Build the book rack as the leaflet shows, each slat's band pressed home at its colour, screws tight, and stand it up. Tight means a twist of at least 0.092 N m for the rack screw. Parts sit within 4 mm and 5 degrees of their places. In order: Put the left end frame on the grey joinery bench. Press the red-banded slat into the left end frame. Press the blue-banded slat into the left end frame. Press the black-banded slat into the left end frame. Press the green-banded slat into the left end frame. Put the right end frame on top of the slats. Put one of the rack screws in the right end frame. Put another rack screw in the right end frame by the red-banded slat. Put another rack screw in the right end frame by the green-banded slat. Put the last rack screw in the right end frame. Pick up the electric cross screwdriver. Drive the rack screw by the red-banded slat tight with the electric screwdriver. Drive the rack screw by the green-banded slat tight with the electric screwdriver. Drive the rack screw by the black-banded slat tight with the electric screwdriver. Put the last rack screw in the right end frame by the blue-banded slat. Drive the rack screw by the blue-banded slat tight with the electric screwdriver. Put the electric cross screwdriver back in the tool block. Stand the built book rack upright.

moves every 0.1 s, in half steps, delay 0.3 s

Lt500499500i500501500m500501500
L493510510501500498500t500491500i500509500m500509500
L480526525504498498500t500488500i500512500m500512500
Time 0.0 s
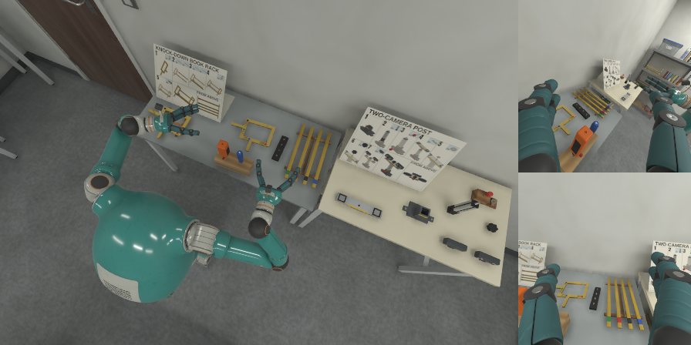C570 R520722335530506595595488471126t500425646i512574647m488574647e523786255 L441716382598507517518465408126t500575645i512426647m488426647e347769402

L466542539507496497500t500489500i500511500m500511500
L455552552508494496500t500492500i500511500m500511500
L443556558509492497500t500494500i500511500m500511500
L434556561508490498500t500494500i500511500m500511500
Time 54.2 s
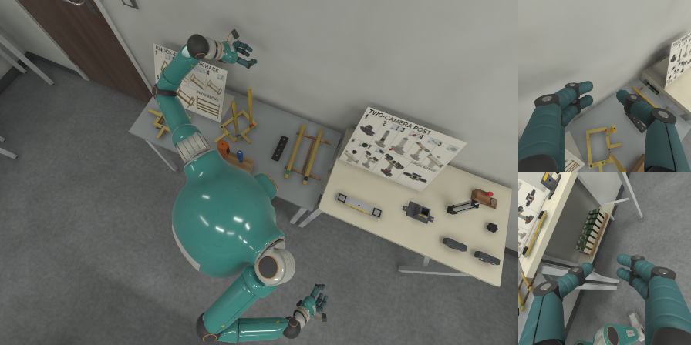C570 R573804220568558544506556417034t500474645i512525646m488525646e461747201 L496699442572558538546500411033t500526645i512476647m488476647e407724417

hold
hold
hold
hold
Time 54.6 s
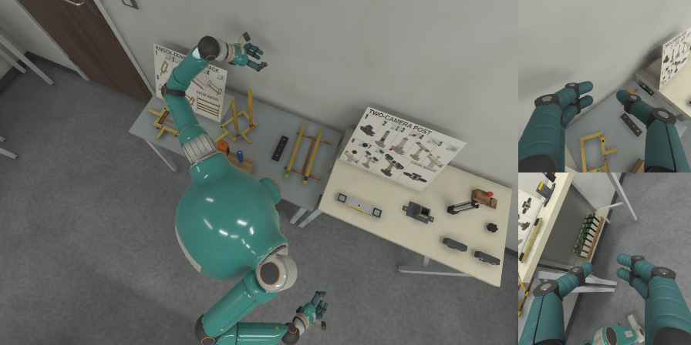C570 R573804215570558542503556417034t500474645i512525646m488525646e461747200 L504699439574558535543500410033t500526645i512476647m488476647e414724418

hold
hold
hold
Le514508505
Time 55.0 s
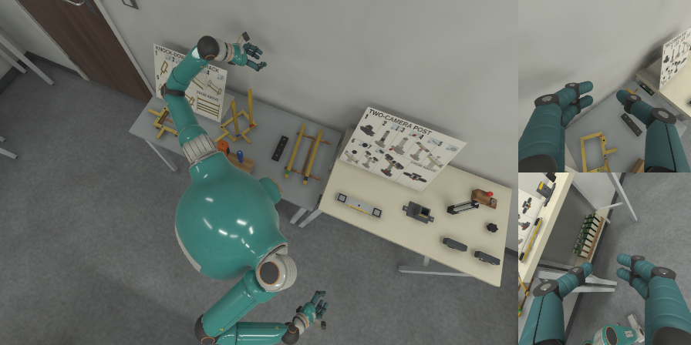C570 R573804215570558542503556417034t500474645i512525646m488525646e461747200 L503699440574557535543500410033t500526645i512476647m488476647e413724418

Le523518509
Le526520508
L507506497499500502500e522512508
L525516488494498505500e516492509
L545532480486496510500
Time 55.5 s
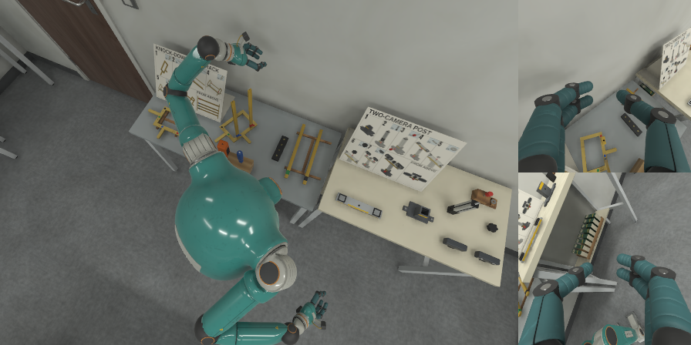C570 R573804215570558542503556417034t500474645i512525646m488525646e461747200 L503699440574557535543500410033t500526645i512476647m488476647e416726419

L563540473481496514500
L574550466477496516500
L577552463476494517500e546452522
L578554461476494517500e572472525
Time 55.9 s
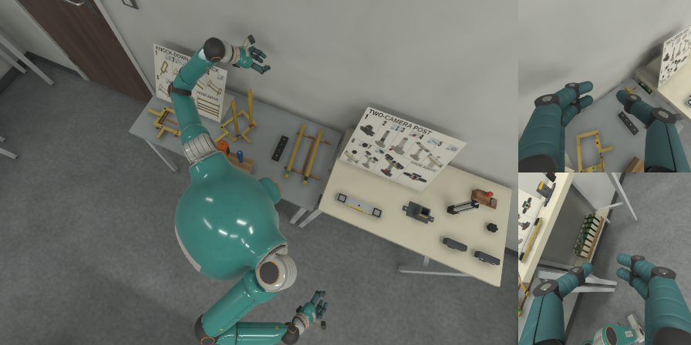C570 R573804215570558542503556417034t500474645i512525646m488525646e461747200 L509703437571562533545497411033t500526645i512476647m488476647e420725421

L580552461476494517500e590486525
L580550461476492520500e606500522
L584550458478490521500e622510516
L587550455481488524500
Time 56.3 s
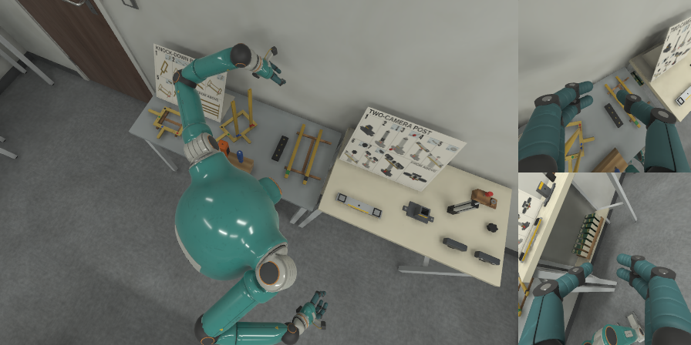C570 R572804215570558542503556417034t500474645i512525646m488525646e461747200 L525715429561576524550487414033t500526645i512476647m488476647e430714425

L582550455485488526500e620498495
L582550455486488527500e611484487
L581554456488486528500e606472480
L578560457491484528500e604472472
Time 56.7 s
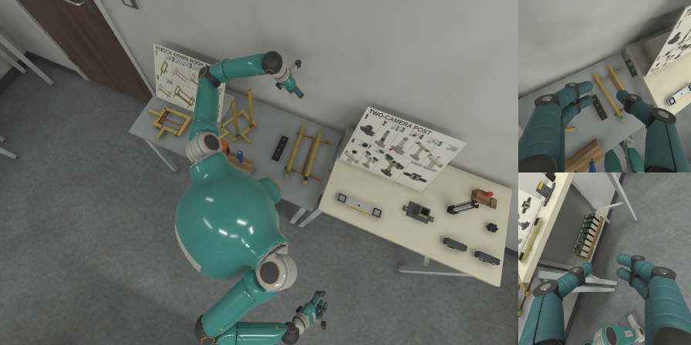C570 R573804215570558542503555417034t500474645i512525646m488525646e461747200 L543727420545588514559482421033t500526645i512476647m488476647e456715429

L574560456496484527500e603482464
L568566454498486528500e598490456
L559576453499486523500e589506452
L548580451499484519500
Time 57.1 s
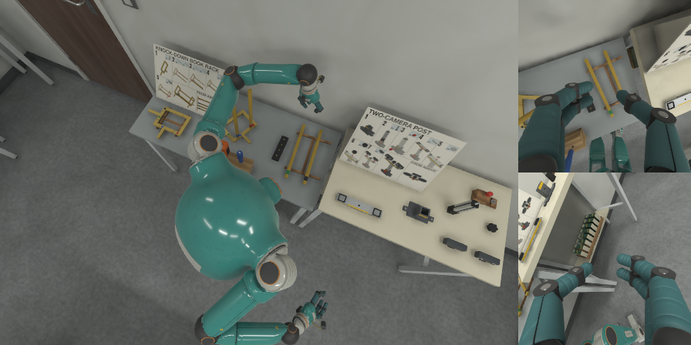C570 R573804215570558542503556417034t500474645i512525646m488525646e461747200 L561739410524597509570489430033t500526645i512476647m488476647e481710424

L532586449500484514500
L521590449498484511500
L511592449497482505500
L502592451494480501500
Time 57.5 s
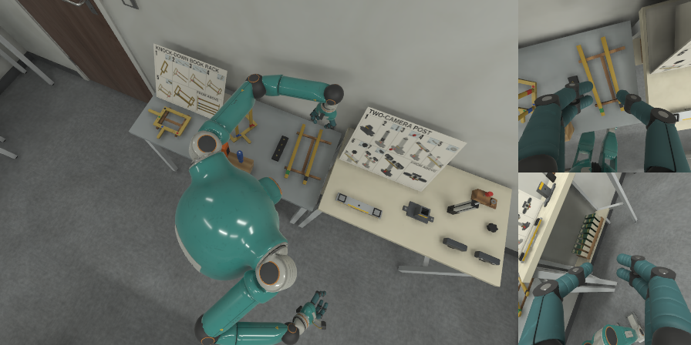C570 R573804215570558542503556417034t500474645i512525646m488525646e461747200 L574755400504600509579503439033t500526645i512476647m488476647e501711414

L494592449494478498500
L490590452493478495500
L489584456492478494500
L489578463493482495500
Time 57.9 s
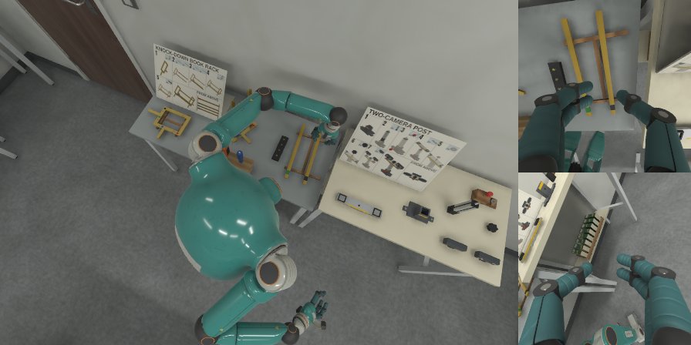C570 R573804215570558542503556417034t500474645i512525646m488525646e461747200 L577776388497600506587506450033t500526645i512476647m488476647e508722408

L492570473495490497500
L495562482497496498500
L499552494
L498540499
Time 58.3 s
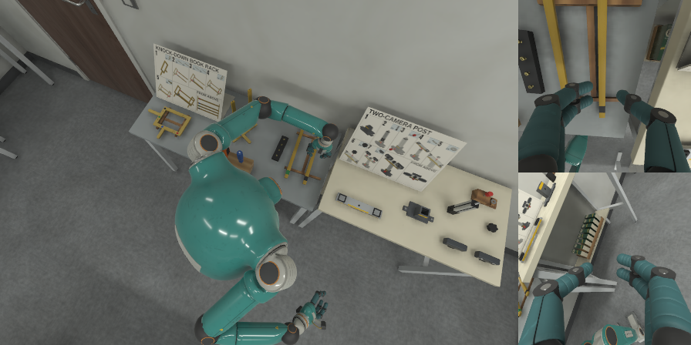C570 R573804215570558542503556417034t500474645i512525646m488525646e461747200 L574795379499600501594501465033t500526645i512476647m488476647e506734405

L500520500
L500506500
hold
hold
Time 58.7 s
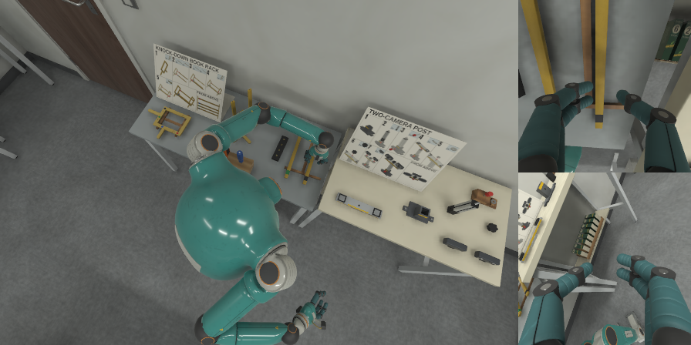C570 R573804215570558542503556417034t500474645i512525646m488525646e461747200 L574807377500600500594500466033t500526645i512476647m488476647e505740403

hold
L493514503500498500500i500501500m500501500
L488530506t500495499i500505499m500505499
L488534506t500498500i500502500m500502500
L492528504t500495499i500505499m500505499
L499526502t500500501i500499500m500499500
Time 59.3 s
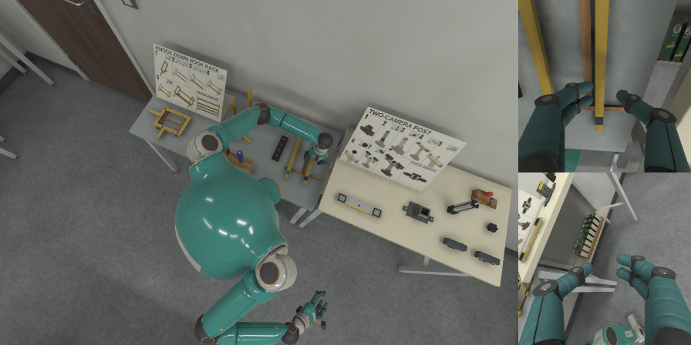C570 R573804215570558542503556417034t500474645i512525646m488525646e461747200 L573809377500600500594500467033t500526645i512476647m488476647e504741403

L500524500t500501501
hold
L501504498
hold
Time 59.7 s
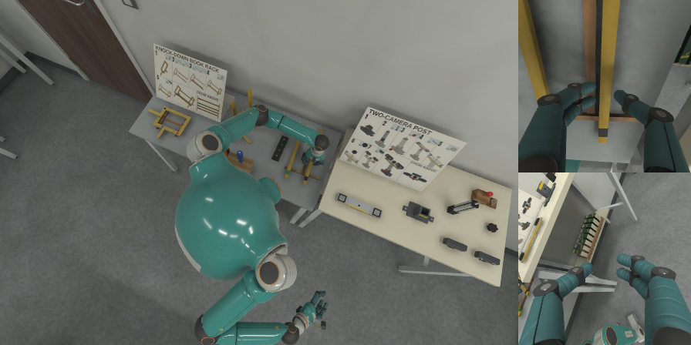C570 R573804215570558542503556417034t500474645i512525646m488525646e461747200 L572815378500600500594500467025t500522645i512480646m488480646e503744403

L500500500
Lt500495500i500504500m500504500
hold
Lt500494500i500504500m500504500
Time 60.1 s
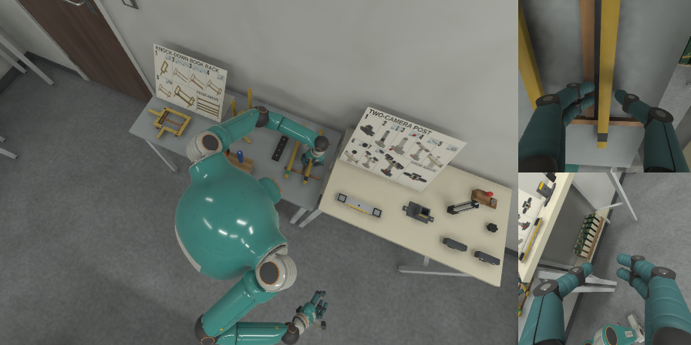C570 R573804215570558542503556417034t500474645i512525646m488525646e461747200 L572817378500600500594500467029t500523646i512478646m488478646e503744402

Lt500495500i500504500m500504500
Lt500495500i500504500m500504500
Lt500494500i500504500m500504500
Lt500499499i500499500m500500501
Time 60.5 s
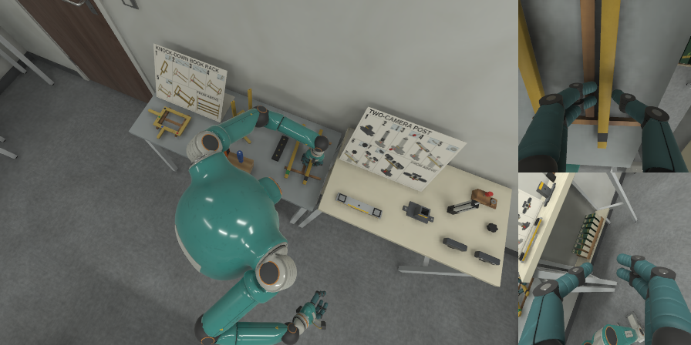C570 R573804215570558542503556417034t500474645i512525646m488525646e461747200 L572817378500600500594500467019t500518646i512481646m488481646e503744402

Lt500487494i500509497m500509497
Lt500475487i500519492m500519492
Lt500468480i500526487m500527486
Lt500470481
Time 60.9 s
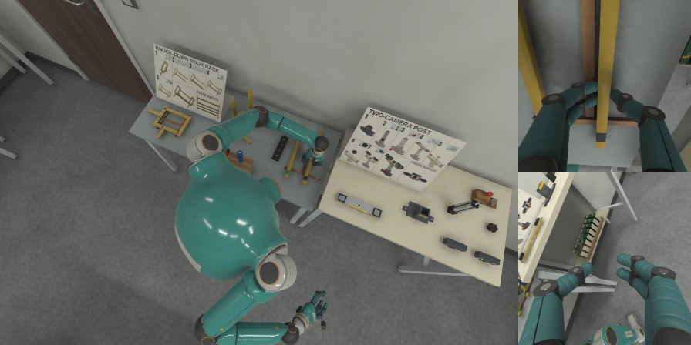C570 R573804215570558542503556417034t500474645i512525646m488525646e461747200 L572817378500600500594500467016t500515646i512483647m488483647e503744402

Lt500470481i500527487m500527487
Lt500470482
hold
hold
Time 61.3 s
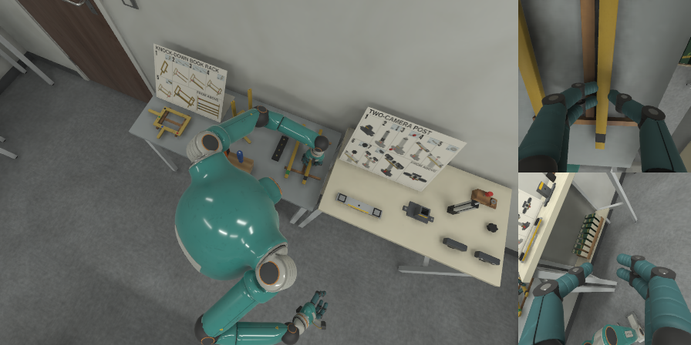C570 R573804215570558542503556417034t500474645i512525646m488525646e461747200 L572817378500600500594500467011t500512644i512484646m488484646e503744402

L500476500
L500450500
L499430497501500503500
L497422493498502506500
L495412489498506511500e515464506
L492402487495508514500
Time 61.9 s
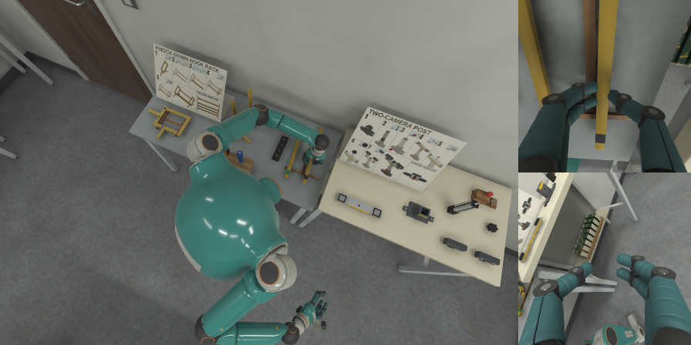C570 R573804215570558542503556417034t500474645i512525646m488525646e461747200 L572812378500600500594500467011t500512644i512484646m488484646e503742404

L491396484497510515500
L492396487498510513500e524434500
L492396490501510513500e522410503
L492396494504510508500e517392504
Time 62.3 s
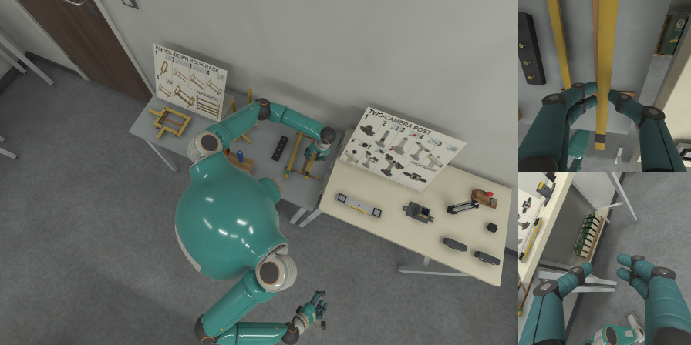C570 R573804215570558542503556417034t500474645i512525646m488525646e461747200 L570792375493600498593505464011t500512644i512484646m488484646e506734406

L487396494507504500500e500400510
L480400491508496491500e485410514
L468412490504488488500e470422523
L464424489500484486500
